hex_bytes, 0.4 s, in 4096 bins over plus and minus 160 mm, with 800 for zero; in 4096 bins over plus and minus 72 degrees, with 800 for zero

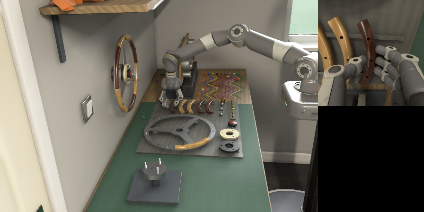R 26 844 1808, -3 100 0, -99 -3 17, 19, tips 0 -21 175, 30 19 178, 0 21 178, -30 19 178. Base. Camera 879, -2 43 90, 100 6 0

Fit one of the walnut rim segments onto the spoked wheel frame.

83280C7358008007F9F938008008008007EF7FA8008008008007EF7FA800800800
